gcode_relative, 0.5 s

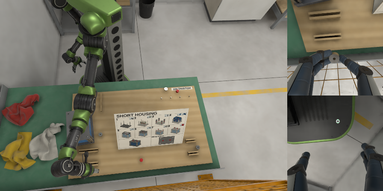R 129 -221 428, 0 0 -100, 100 0 0, 126, tips 0 -75 146, 12 74 147, -12 74 147. L 535 754 974, 0 0 -100, -72 70 0, 16, tips 0 17 145, 12 -16 146, -12 -16 146. Base. Camera 389 927 2075, -31 -27 -91, -76 65 7

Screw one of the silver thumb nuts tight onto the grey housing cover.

T2 G91 G1 X0.1 Y0.1 Z0.9 A0.0 B0.0 C0.0 S1.1
T2 M100 (thumb) 0.0 -1.4 -0.3
T2 M100 (index) 0.0 0.8 -1.0
